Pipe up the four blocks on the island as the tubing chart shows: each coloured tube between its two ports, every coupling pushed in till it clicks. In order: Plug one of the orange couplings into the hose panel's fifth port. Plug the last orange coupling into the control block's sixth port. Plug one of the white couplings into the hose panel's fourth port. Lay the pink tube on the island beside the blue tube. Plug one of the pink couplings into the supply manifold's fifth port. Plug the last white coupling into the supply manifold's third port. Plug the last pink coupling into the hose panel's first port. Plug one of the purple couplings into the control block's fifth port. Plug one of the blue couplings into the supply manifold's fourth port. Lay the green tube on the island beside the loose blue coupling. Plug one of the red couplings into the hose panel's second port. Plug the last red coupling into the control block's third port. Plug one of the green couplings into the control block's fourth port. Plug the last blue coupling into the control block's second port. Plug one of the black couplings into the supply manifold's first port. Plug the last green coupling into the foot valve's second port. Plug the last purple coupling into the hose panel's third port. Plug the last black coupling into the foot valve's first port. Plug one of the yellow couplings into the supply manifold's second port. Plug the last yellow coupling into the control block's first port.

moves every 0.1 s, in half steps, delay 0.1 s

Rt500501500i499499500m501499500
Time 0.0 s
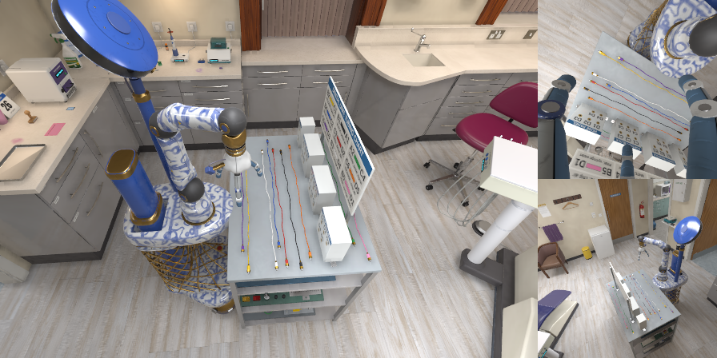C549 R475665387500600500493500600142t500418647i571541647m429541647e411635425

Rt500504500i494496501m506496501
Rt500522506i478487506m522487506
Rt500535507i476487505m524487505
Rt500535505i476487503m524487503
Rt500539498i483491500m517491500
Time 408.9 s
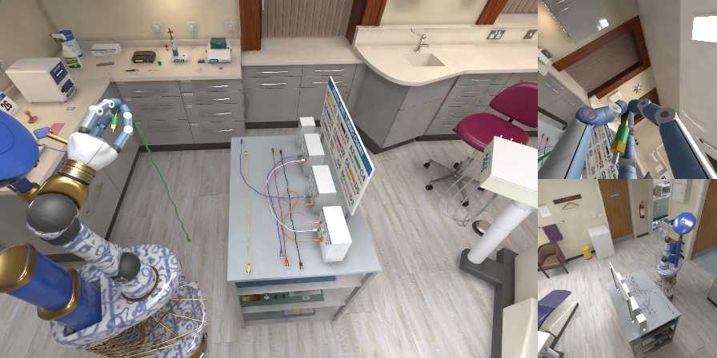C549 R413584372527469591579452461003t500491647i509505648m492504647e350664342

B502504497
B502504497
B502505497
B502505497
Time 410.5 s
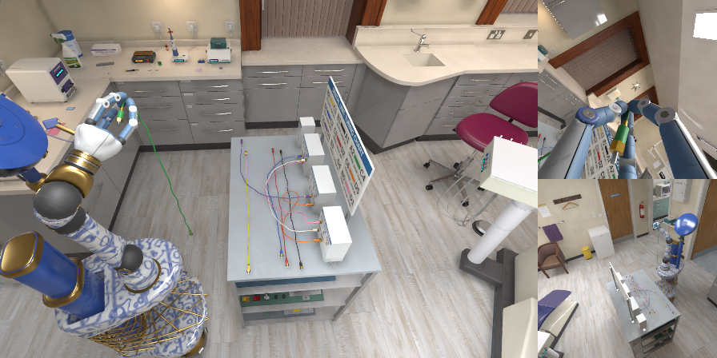C549 R414584379530469590577452458003t500491647i509505648m492504647e350664351

B502505498
B502505498
B502504497
B502504497
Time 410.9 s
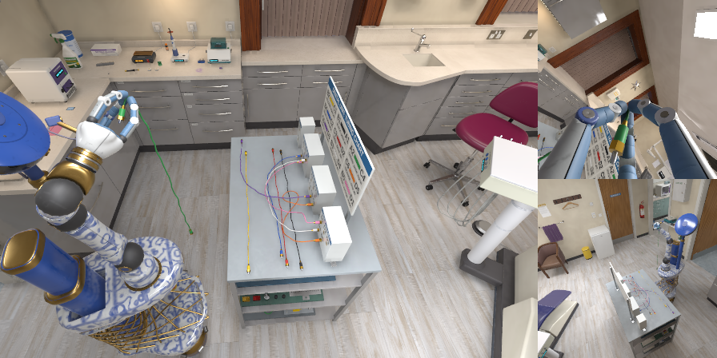C549 R414584381531469590577452458003t500491647i509505648m492504647e350664353

B501504498
B501504498
B501503498
B501503498
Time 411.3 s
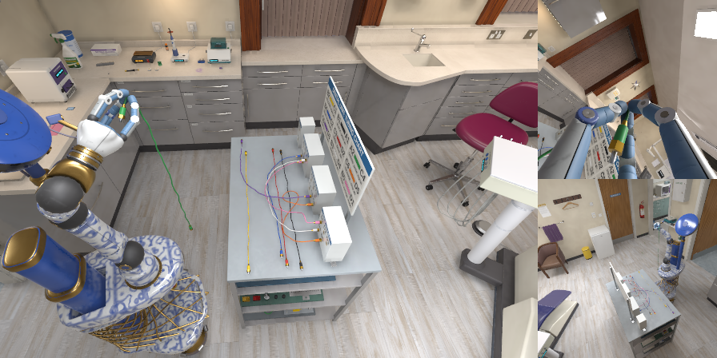C549 R414584382531469590577452457003t500491647i509505648m492504647e349664355

B501503498
B501502499
B501502499
hold
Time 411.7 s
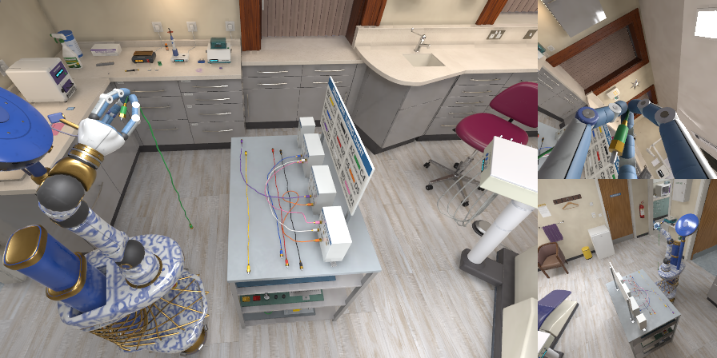C549 R414584383532469590576452457003t500491647i509505648m492504647e349664356

B501501499
B501501499
hold
hold
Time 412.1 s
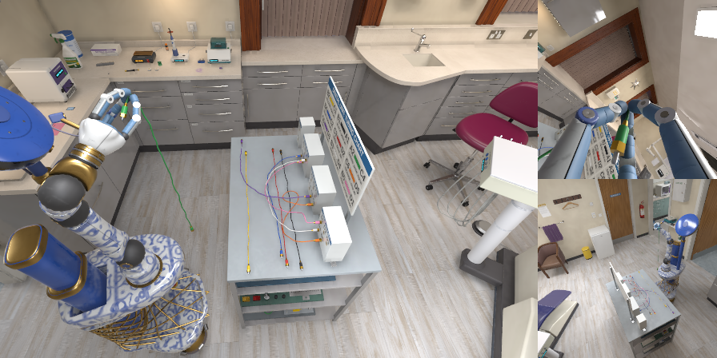C549 R414584383532469590576452456003t500491647i509505648m492504647e350664356

B500501500
B501502499
B502504498
B502506496
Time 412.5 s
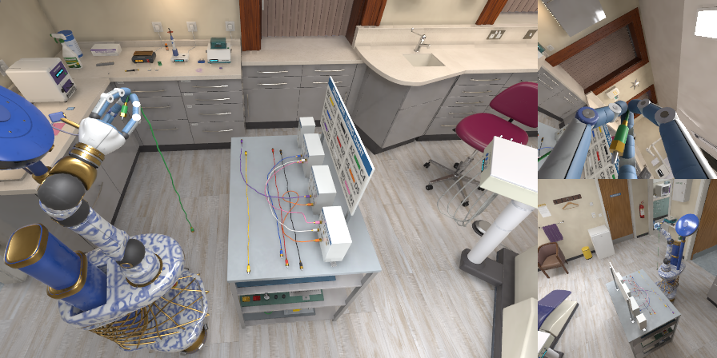C549 R414584384532469590576452456003t500491647i509505648m492504647e350664357

B503508495
B504509495
B504509495
B503508495
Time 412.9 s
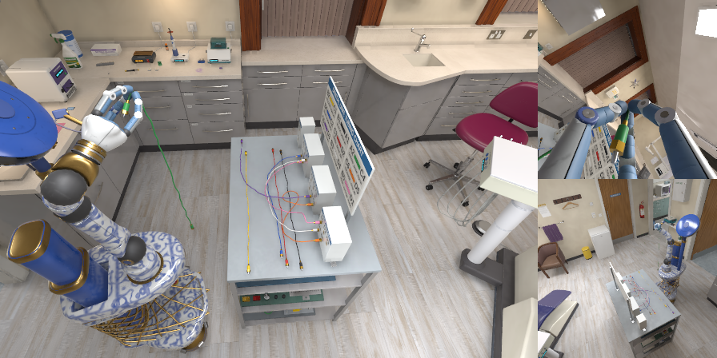C549 R415584387533469589576452455003t500491647i509505648m492504647e350664360

B503507496
B503506496
B502504497
hold
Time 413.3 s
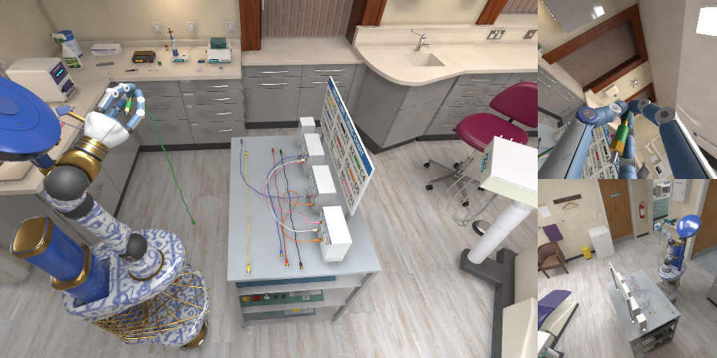C549 R415584389535469589575452454003t500491647i509505648m492504647e350664364

hold
B500501500
hold
B500501499
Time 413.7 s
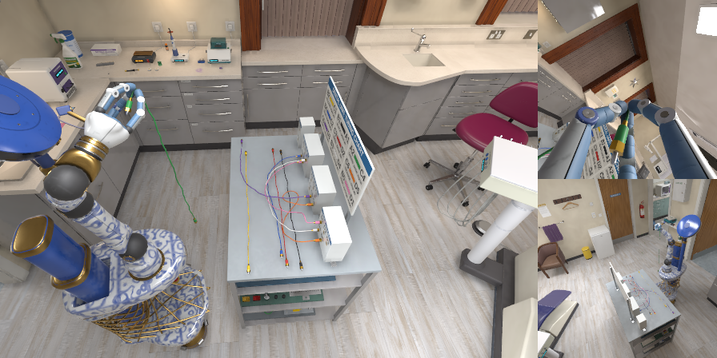C549 R415584389535469589575452454003t500491647i509505648m492504647e350664364

B501501499
B501502499
B501502499
B501503499
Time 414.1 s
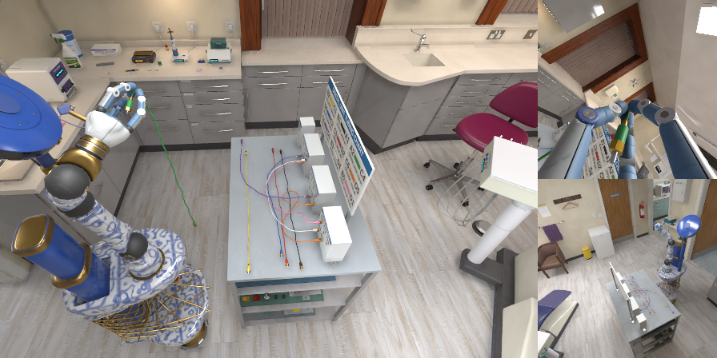C549 R416584390535469589575452454003t500491647i509505648m492504647e350664365

B501503498
B501503498
B501503498
B501504498
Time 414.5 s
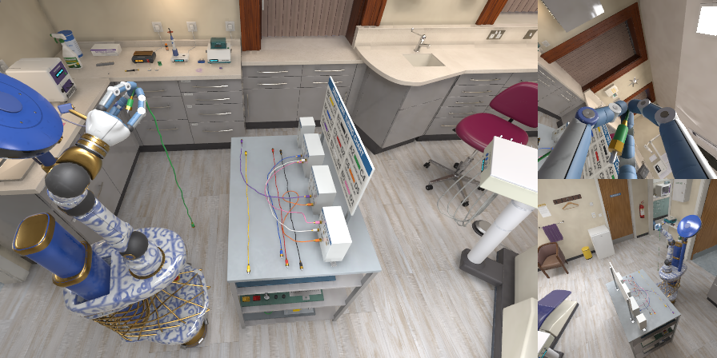C549 R416584391535469588575452454003t500491647i509505648m492504647e350664366

B502504498
B502504498
B502504497
B502504497
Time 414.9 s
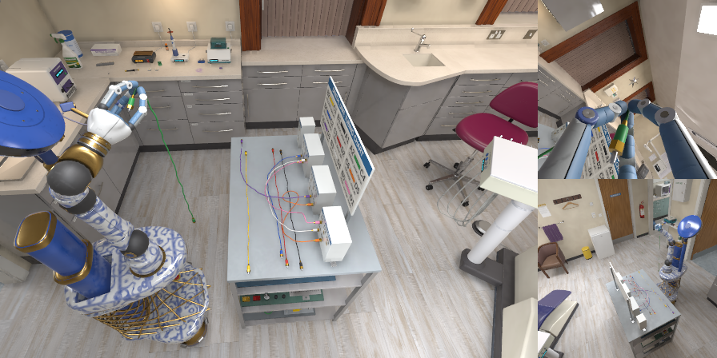C549 R416584392536469588574452453003t500491647i509505648m492504647e350664368

B502505497
B502505497
B502505497
B502505497
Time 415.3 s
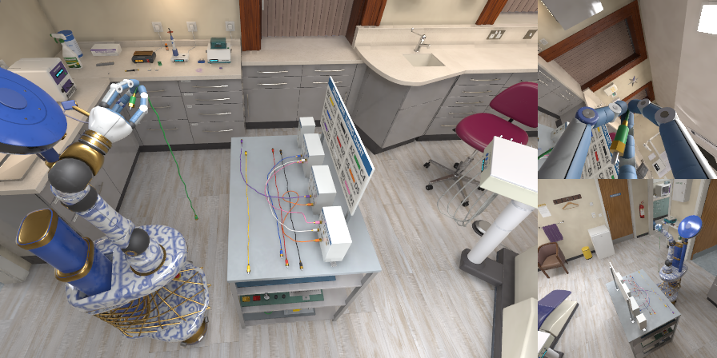C549 R416584394537469588574452452003t500491647i509505648m492504647e350664370

B502505497
B502505497
B502505497
B502505497
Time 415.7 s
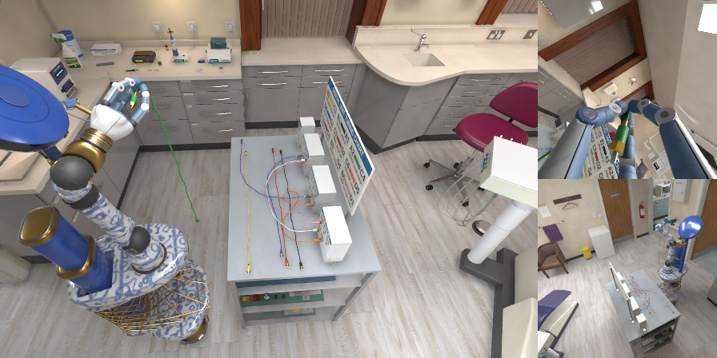C549 R417584395537469587573452452003t500491647i509505648m492504647e350664372

B502505497
B502505497
B502505497
B502505497
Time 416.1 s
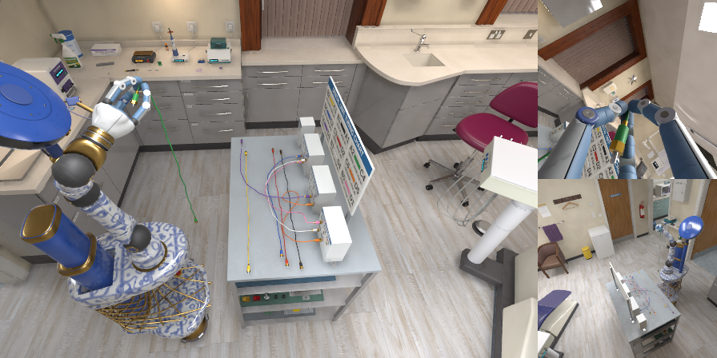C549 R417584397538469587573452451003t500491647i509505648m492504647e350664374

B502505497
B502505497
B502505498
B502504498
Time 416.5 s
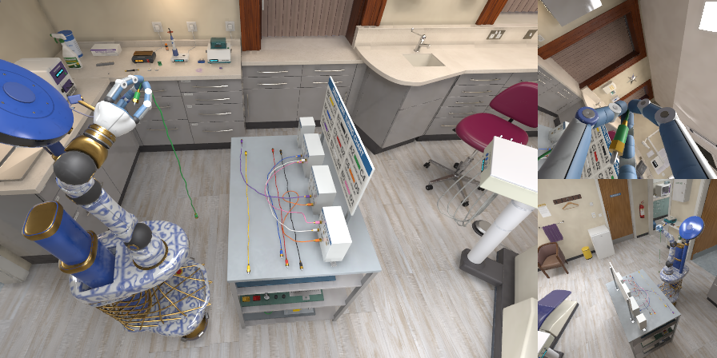C549 R417584399539469587573452450003t500491647i509505648m492504647e351664377

B502504497
B501504497
B501504498
B501503498
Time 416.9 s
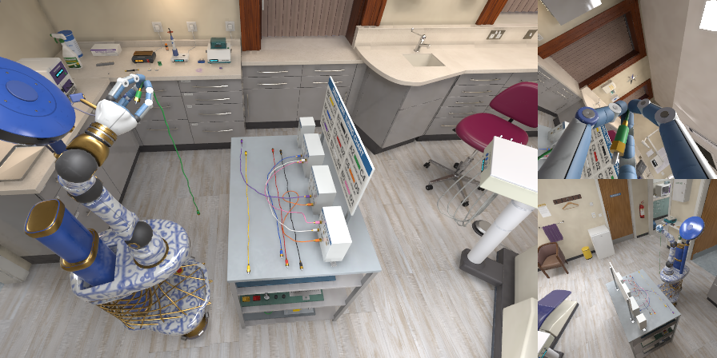C549 R418584400540469587572452450003t500491647i509505648m492504647e351664379

B502503498
B502503498
B501503499
B500502499
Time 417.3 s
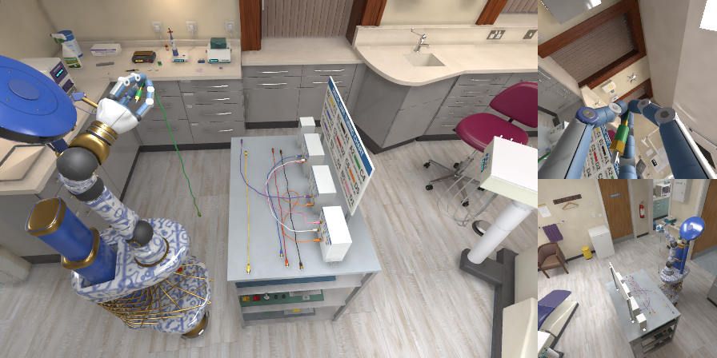C549 R418584401540469586572452450003t500491647i509505648m492504647e351664380

B501502499
hold
B501502499
hold
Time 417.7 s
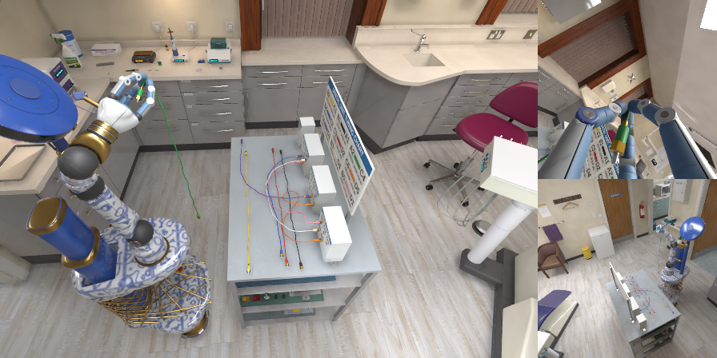C549 R418584402540469586572452449003t500491647i509505648m492504647e351664381

hold
hold
B500501499
B501503498
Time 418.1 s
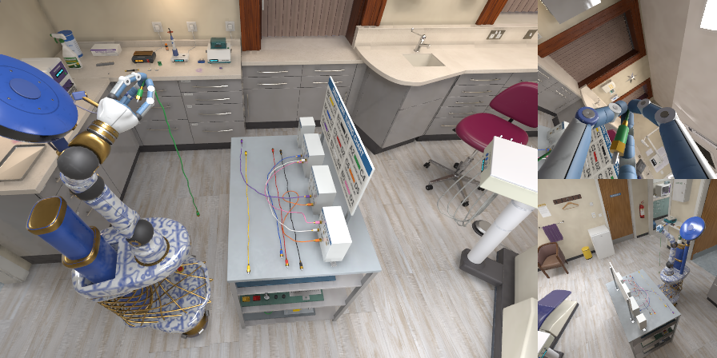C549 R418584402540469586572452449003t500491647i509505648m492504647e351664381

B502505497
B503507496
B503508495
B504509495
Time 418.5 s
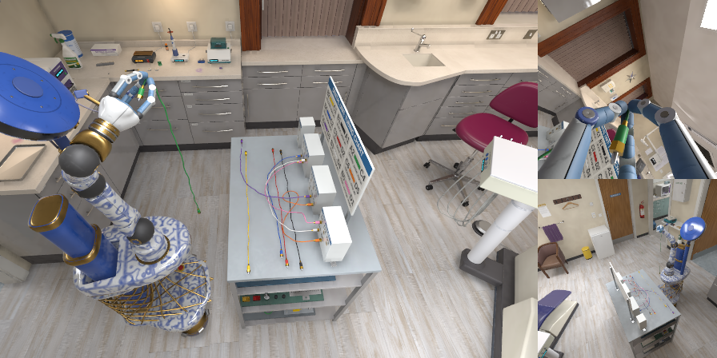C549 R419584404541469586571452449003t500491647i509505648m492504647e351664383

B504509495
B503508495
B502506496
B502505497
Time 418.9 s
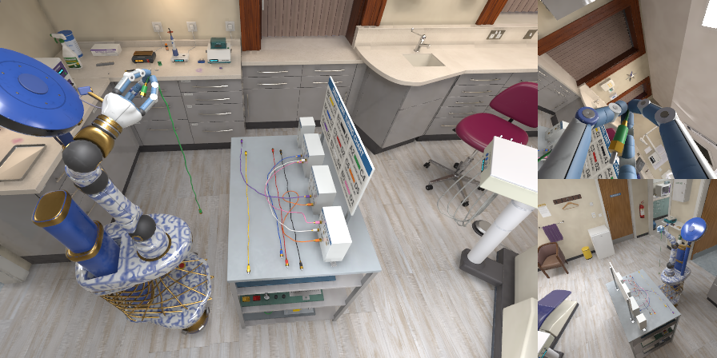C549 R419584406543469585570452448003t500491647i509505648m492504647e352664387

hold
hold
hold
B501501499
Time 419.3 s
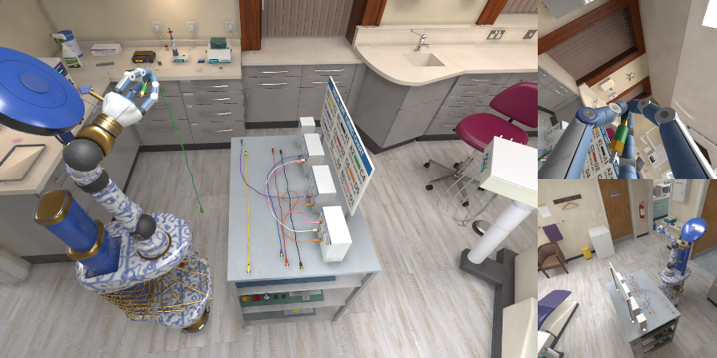C549 R419584407543469585570452447003t500491647i509505648m492504647e352664389

hold
B500502499
hold
B501502499
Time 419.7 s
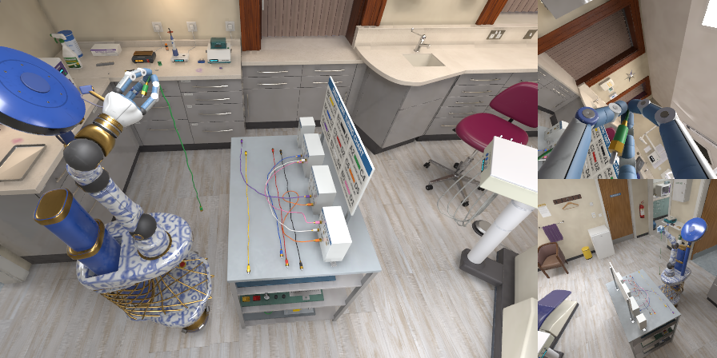C549 R420584407543469585570452447003t500491647i509505648m492504647e352664389

B502502499
B501503498
B501503498
B501503498
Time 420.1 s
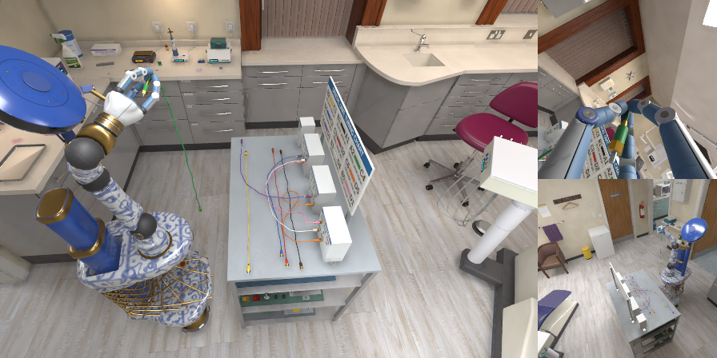C549 R420584408543469585570452447003t500491647i509505648m492504647e352664390

B502503498
B502504498
B502504498
B501504498
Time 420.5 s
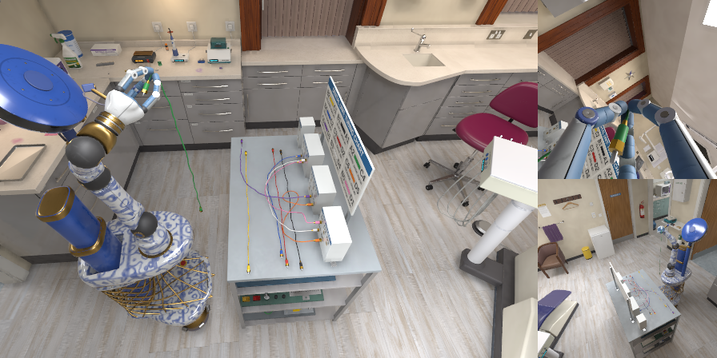C549 R420584410544469584570452446003t500491647i509505648m492504647e353664392

B501504497
B502505497
B502505497
B502505497
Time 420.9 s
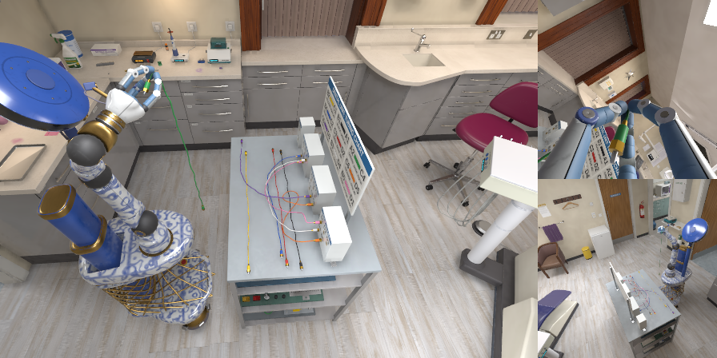C549 R421584411545469584569452446003t500491647i509505648m492504647e353664394

B502505497
B502505497
B502505497
B502505497
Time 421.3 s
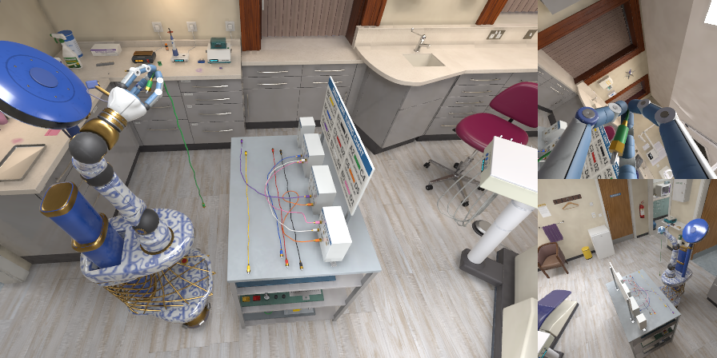C549 R421584413545469584569452445003t500491647i509505648m492504647e353664396

B502505497
B502505497
B503505497
B502505497
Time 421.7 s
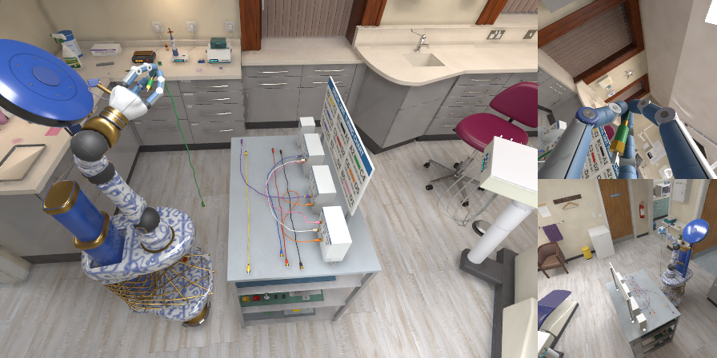C549 R422584414546469583568452445003t500491647i509505648m492504647e353664398

B502505497
B502505497
B502505497
B502505497
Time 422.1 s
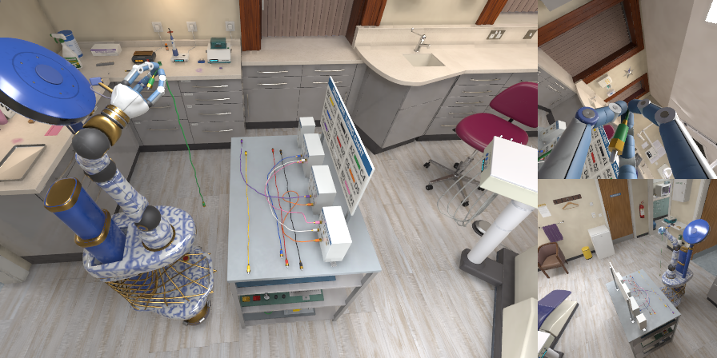C549 R422584416547469583568452444003t500491647i509505648m492504647e354664400

B502505498
B502504498
B501504498
B501504498
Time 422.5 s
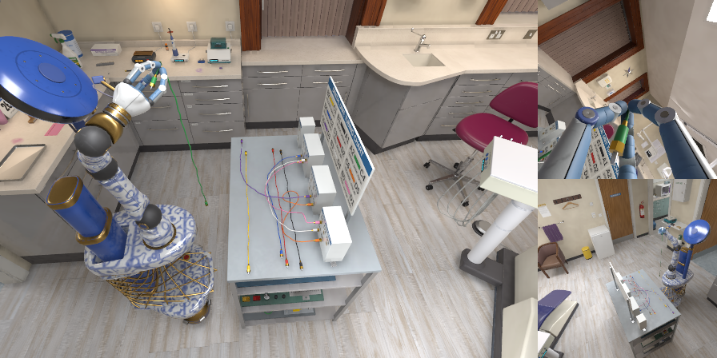C549 R423584418547469582567452444003t500491647i509505648m492504647e354664402

B502504498
B502503498
B501503498
B501503498
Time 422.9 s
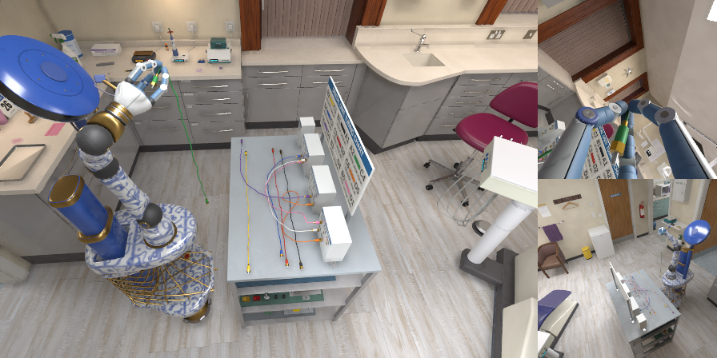C549 R424584419548469582567452443003t500491647i509505648m492504647e355664404

hold
B501502499
B501502499
hold
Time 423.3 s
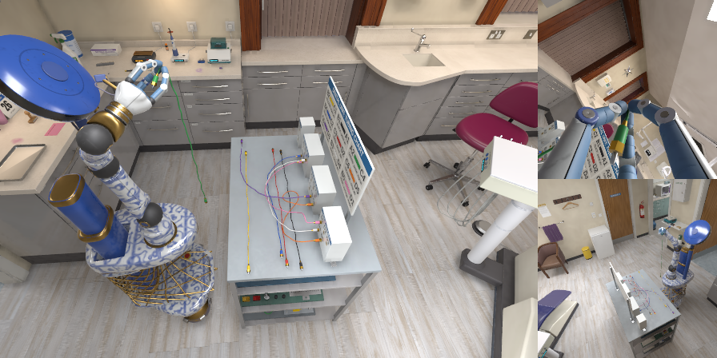C549 R423584419548469582567452443003t500491647i509505648m492504647e355664405

B500501499
hold
hold
hold
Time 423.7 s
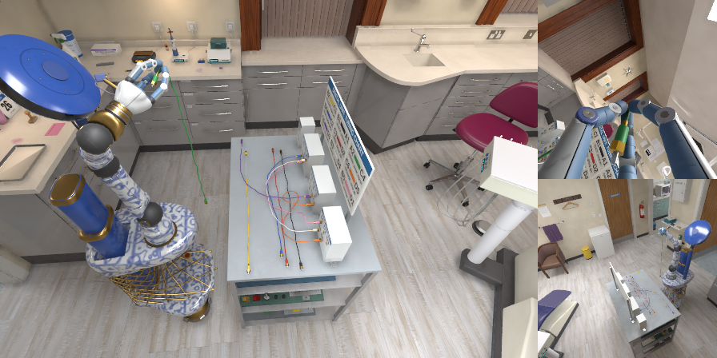C549 R423584420548469582567452443003t500491647i509505648m492504647e355664406

B501502499
B502505497
B503506496
B503507495
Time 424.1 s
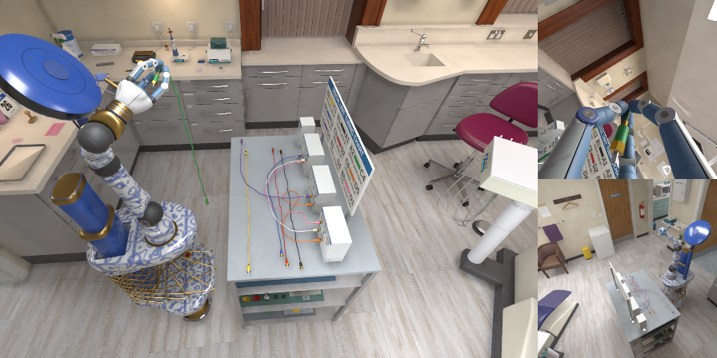C549 R424584421549469582566452442003t500491647i509505648m492504647e355664407

B503508495
B504509495
B504509495
B503508496
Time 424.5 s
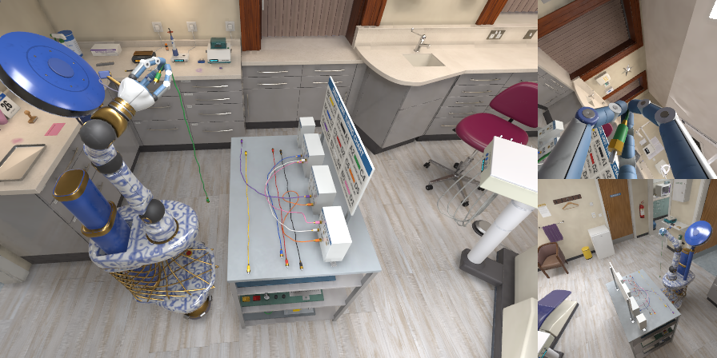C549 R425584423550469581565452441003t500491647i509505648m492504647e356664410

B502506497
B501504498
hold
hold
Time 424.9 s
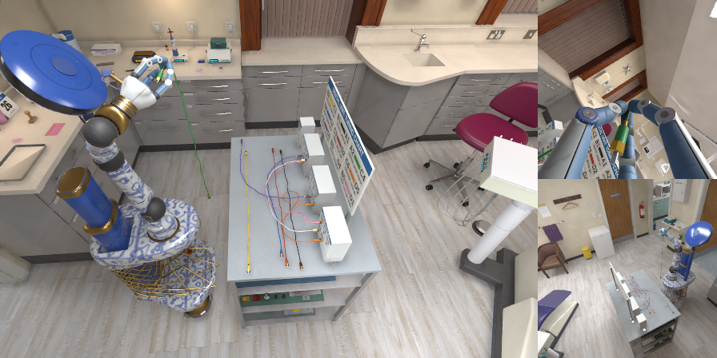C549 R426584425551469580565452441003t500491647i509505648m492504647e356664413

B501500499
hold
B501501499
B500502499
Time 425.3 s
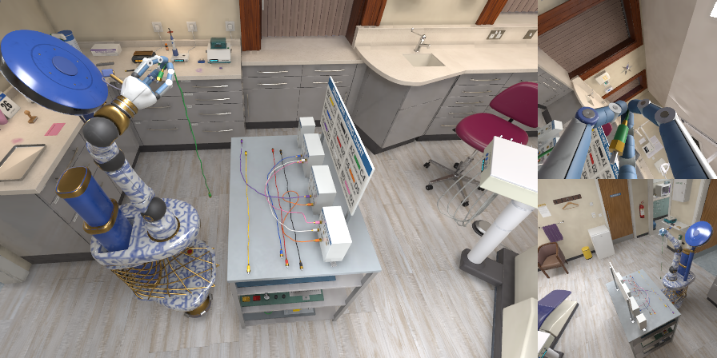C549 R426584425551469580565452441003t500491647i509505648m492504647e357664413

hold
B501502499
B502503498
B501503498
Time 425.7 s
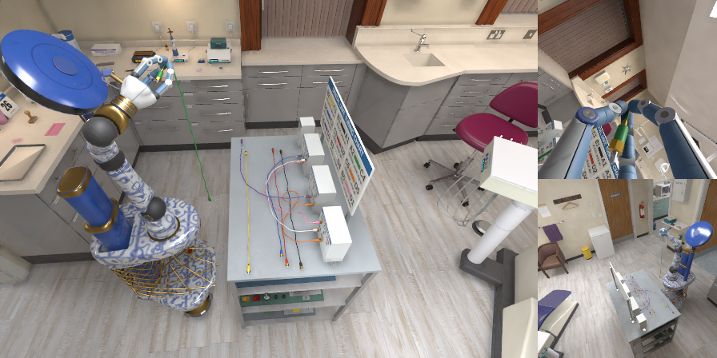C549 R426584425551469580565452440003t500491647i509505648m492504647e357664414

B501503498
B501503498
B502504498
B502504498
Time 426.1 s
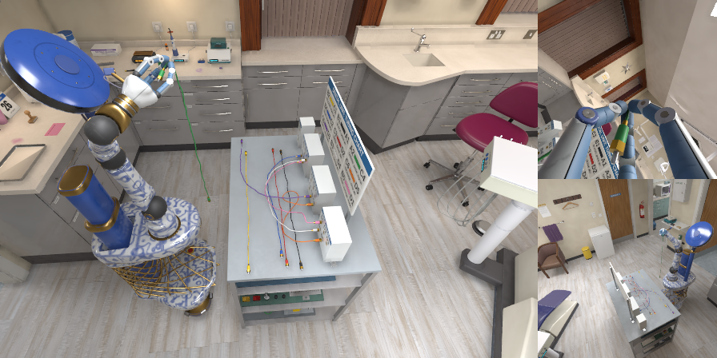C549 R426584427552469580564452440003t500491647i509505648m492504647e357664415

B502504498
B501504498
B502505497
B502505497
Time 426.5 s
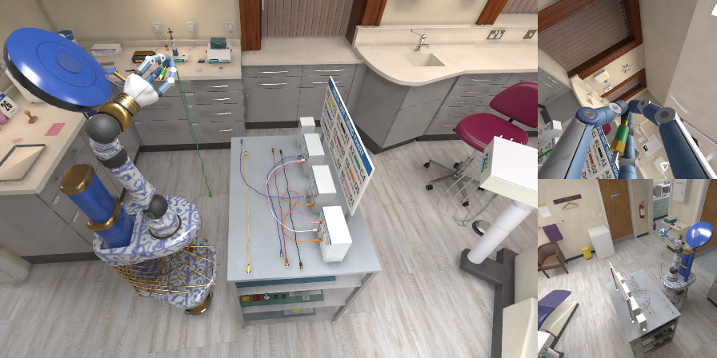C549 R427584428552469580564452440003t500491647i509505648m492504647e358664418

B502505497
B502505497
B502505497
B502505497
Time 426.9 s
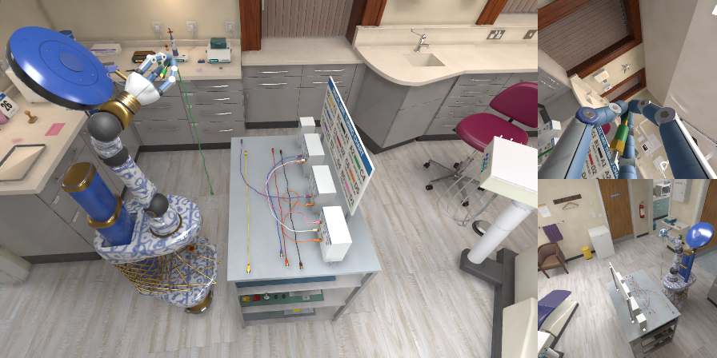C549 R427584430553469579563452439003t500491647i509505648m492504647e358664419

B502505497
B502505497
B502505497
B502505497
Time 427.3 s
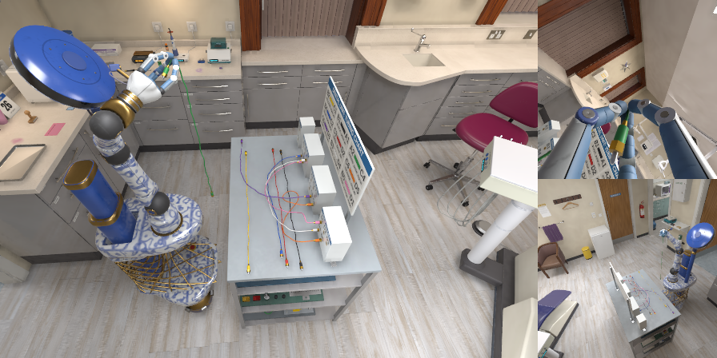C549 R428584431554469579563452439003t500491647i509505648m492504647e359664421

B502505497
B502505497
B502505497
B502505497
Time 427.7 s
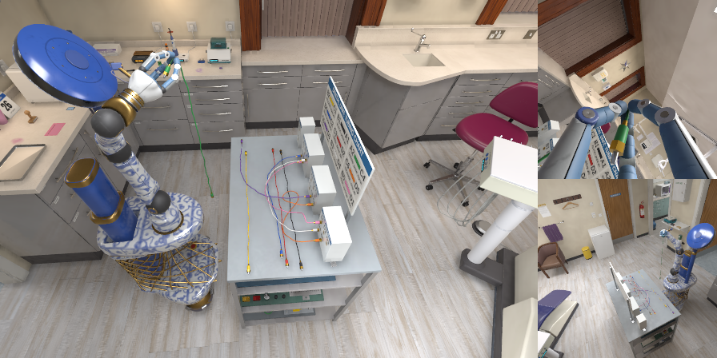C549 R429584433554469578562452438003t500491647i509505648m492504647e359664424

B502505497
B502504497
B502504498
B502504498
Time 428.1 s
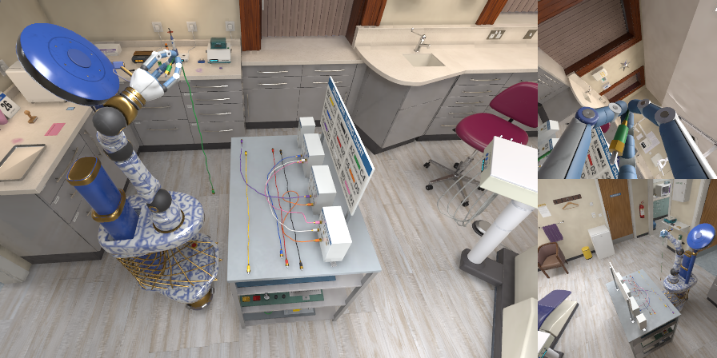C549 R430584434555469578562452437003t500491647i509505648m492504647e360664426

B502504498
B501504498
B501504498
B501503498
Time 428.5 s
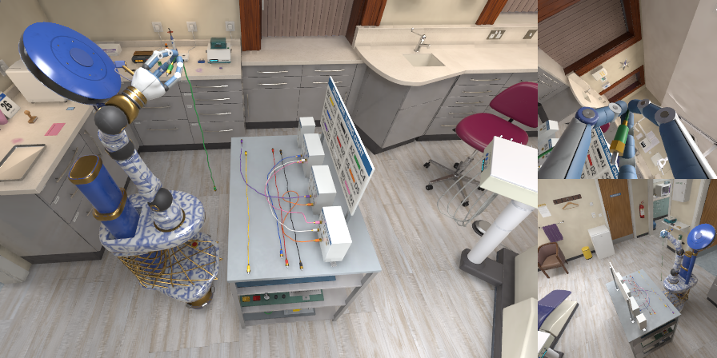C549 R430584436555469577561452437003t500491647i509505648m492504647e360664427

B501502498
B501502498
B501503499
B501502499
